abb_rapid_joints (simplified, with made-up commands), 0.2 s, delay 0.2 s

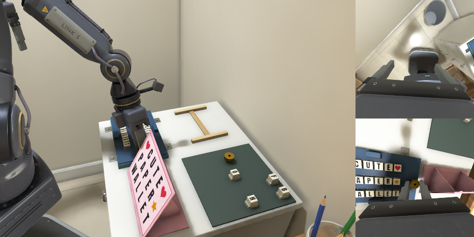R joints -47 55 -83 127 38 35 157, 319 -341 769, -8 -26 -96, -51 -82 26, 26. L joints -28 7 -9 107 -19 73 26, 368 168 958, 0 0 -100, 0 -100 0, 110. Torso joints 399. Base. Camera -94 -667 1226, 72 37 -58, 46 -89 -1
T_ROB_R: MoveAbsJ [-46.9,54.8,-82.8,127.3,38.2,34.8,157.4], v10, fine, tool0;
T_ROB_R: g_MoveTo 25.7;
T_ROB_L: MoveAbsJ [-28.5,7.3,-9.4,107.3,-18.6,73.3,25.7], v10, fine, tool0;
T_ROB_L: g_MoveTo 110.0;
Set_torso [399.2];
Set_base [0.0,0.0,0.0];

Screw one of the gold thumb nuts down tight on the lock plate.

T_ROB_R: MoveAbsJ [-46.8,54.1,-81.9,127.4,36.4,33.8,154.1], v20, fine, tool0;
T_ROB_R: g_MoveTo 40.7;
